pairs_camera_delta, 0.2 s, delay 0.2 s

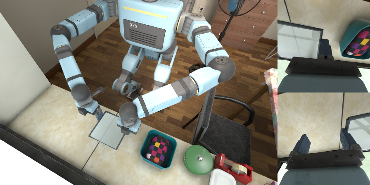R -244 108 746, 2 62 78, 91 32 -27, 90. L -47 181 693, -5 60 80, 91 36 -21, 0. Camera 771, 3 -60 -80

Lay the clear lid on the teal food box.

R: position x=+78 y=+24 z=-11 rotation rx=-2.8 ry=+4.2 rz=-3.7 grip=+4 | L: position x=+67 y=+17 z=-12 rotation rx=+0.4 ry=-0.4 rz=+0.7
